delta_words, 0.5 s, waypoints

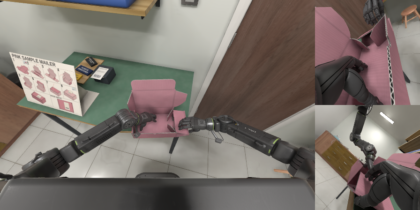R 140 613 253, -65 75 4, -75 -66 4, 50, tips 15 5 104, 18 67 105, 4 68 106, -10 68 102, -23 70 92. L -53 646 296, 2 100 2, -81 3 -59, 81, tips 12 12 102, 17 -87 105, 3 -89 104, -11 -90 102, -24 -88 86. Base. Head 0 56. Camera 1438, 0 83 56, 100 0 0

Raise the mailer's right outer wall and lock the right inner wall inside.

R left 1 up 3 away 3 tipaway 0 close 18t496513499i500500500m500500500r500500500l500500500 L left 2 down 11 near 1 tipnear 1 tipleft 1t500497501i500499500m500499502r500501500l500500500 B500500500
